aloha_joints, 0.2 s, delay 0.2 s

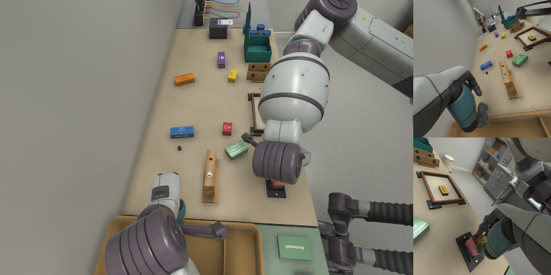R joints 148 15 -104 108 -51 105 41, 534 32 98, 1 0 -100, -66 -75 -1, 17, tips 21 38 153, 33 76 154, 9 77 154. L joints 113 53 -53 96 94 -81 -16, 794 252 175, 0 0 -100, -56 83 0, 12, tips 24 -35 133, 26 -80 135, 9 -55 93. Torso joints 255. Base. Camera 655 352 696, 21 -52 -83, -94 -33 -4
[1.980, 0.926, -0.929, 1.667, 1.640, -1.407, -0.281, 0.10, 0.024, -0.035, 0.133, 0.026, -0.080, 0.135, 0.009, -0.055, 0.093, 2.575, 0.256, -1.813, 1.887, -0.883, 1.826, 0.709, 0.15, 0.021, 0.038, 0.153, 0.033, 0.076, 0.154, 0.009, 0.077, 0.154, 0.255, 0.000, 0.000, 0.000]

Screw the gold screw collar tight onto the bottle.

[1.978, 0.926, -0.930, 1.668, 1.639, -1.406, -0.281, 0.10, 0.024, -0.036, 0.133, 0.027, -0.080, 0.135, 0.009, -0.055, 0.093, 2.575, 0.418, -1.865, 1.870, -0.661, 1.462, 1.337, 0.01, 0.024, 0.051, 0.150, 0.033, 0.070, 0.153, 0.009, 0.073, 0.153, 0.256, 0.000, 0.000, 0.000]
